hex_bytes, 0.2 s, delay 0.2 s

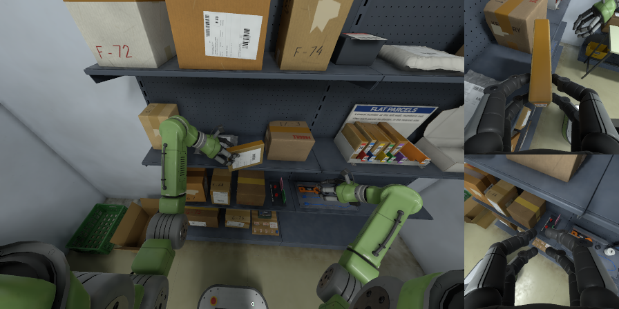R 399 588 378, -33 72 61, 87 -1 49, 12, tips 18 -14 146, 18 14 146, -18 14 147, -18 -14 147. L 2 459 457, 73 65 21, 27 0 -96, 27, tips 18 20 147, 18 -23 147, -18 -22 146, -18 21 146. Base. Head 3 45. Camera 1636, 0 71 71, 100 0 0

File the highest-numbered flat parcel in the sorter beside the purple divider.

7FD8057FF800800800E7F800800800800800800800800800800800800804802804800800800E7E8008008008008008008008008008008008007D3568800800800
